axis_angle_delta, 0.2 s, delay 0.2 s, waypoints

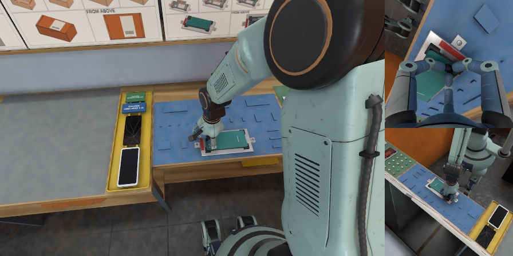R 382 102 848, 0 0 -100, 99 13 0, 17, tips 0 -17 132, 14 8 132, -15 8 132. Base. Camera 43 203 1488, 53 -6 -85, -10 -99 0

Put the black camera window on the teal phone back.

position: 0.0 0.0 0.0; rotation: -0.26 -0.89 -0.38 0.1; gripper: 1.5; thumb: 0.0 0.1 0.0; index: -0.1 0.0 0.0; middle: 0.1 0.0 0.0
base: 0.0 0.0 0.0
